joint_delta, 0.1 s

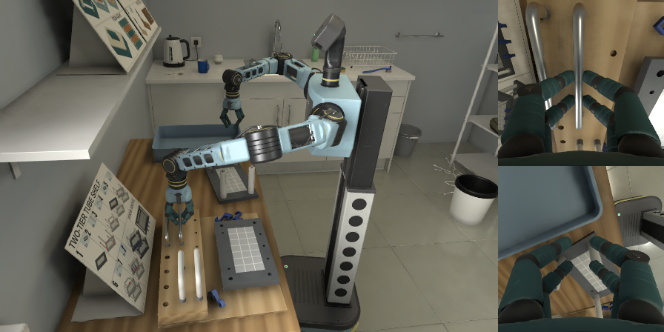R joints 105 61 -105 112 -84 85 59, 445 -252 200, 0 0 -100, -98 18 0, 22, tips 18 -19 131, 19 19 131, -19 19 131, -19 -19 131. L joints 100 48 -124 75 -76 67 -143, 546 346 97, 0 0 -100, -96 -26 0, 6, tips 19 8 131, 19 -14 131, -19 -14 131, -19 8 130. Torso joints 722. Base. Camera 247 1302 859, 6 -87 -49, -100 -9 2

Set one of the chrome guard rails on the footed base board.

R500501500501500500500501i500500500m500500500r500500499 L533511507518501533506494t500485492i500524488m500524488r500478488 B500500500
